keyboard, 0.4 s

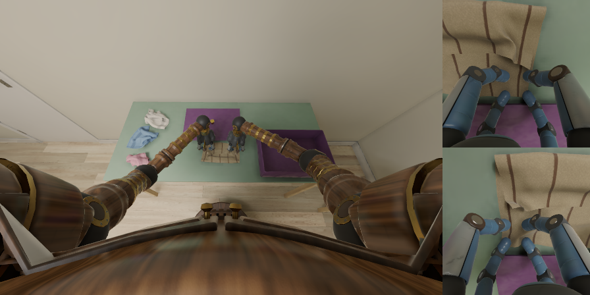R 103 970 517, 0 100 0, -70 0 71, 36, tips 0 -28 177, 28 0 177, 0 28 177, -28 0 177. L -105 969 527, 0 100 0, -71 0 -70, 42, tips 0 31 178, 31 0 178, 0 -31 178, -31 0 178. Base. Head 0 62. Camera 1786, 0 89 47, 100 0 0

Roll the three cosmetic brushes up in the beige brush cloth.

R> z12 thumb 0 -2 1 index 2 0 0 middle 0 2 0 ring -3 1 1 L> f1 x20 thumb 0 -4 -1 index -4 0 -2 middle 0 5 -2 ring 5 0 -2
